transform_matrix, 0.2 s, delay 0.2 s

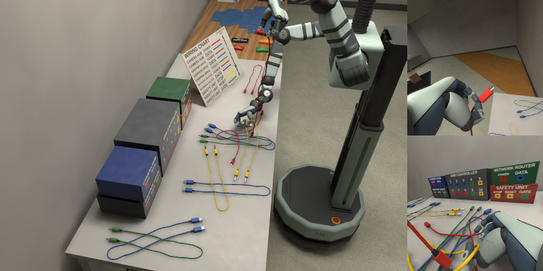R 481 202 839, -6 82 -57, 100 8 0, 14, tips 14 20 91, 14 58 92, 5 37 62, -8 34 56. L 418 474 1420, 39 35 -85, 67 -74 0, 0, tips 14 -30 91, 16 -43 92, 5 -37 53, -8 -36 47. Base. Camera 381 1477 1867, 17 -74 -65, -98 -21 -1
right matrix: -0.044 0.997 -0.061 0.481 0.565 0.075 0.821 0.202 0.824 0.001 -0.567 0.839; gripper: 0.014; thumb: 0.014 0.020 0.091; index: 0.014 0.058 0.092; middle: 0.005 0.037 0.062; ring: -0.008 0.034 0.056
left matrix: 0.630 0.673 0.388 0.418 0.572 -0.740 0.354 0.474 0.526 -0.001 -0.851 1.420; gripper: 0.000; thumb: 0.014 -0.030 0.091; index: 0.016 -0.043 0.092; middle: 0.005 -0.037 0.053; ring: -0.008 -0.036 0.047
base: 0.000 0.000 0.000

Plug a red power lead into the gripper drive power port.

right matrix: -0.044 0.997 -0.062 0.480 0.565 0.075 0.821 0.202 0.824 0.001 -0.567 0.839; thumb: 0.014 0.021 0.091; middle: 0.006 0.036 0.063
left matrix: 0.630 0.672 0.388 0.412 0.571 -0.740 0.355 0.478 0.526 -0.002 -0.851 1.441; thumb: 0.015 -0.035 0.088; index: 0.017 -0.038 0.089; ring: -0.008 -0.036 0.048
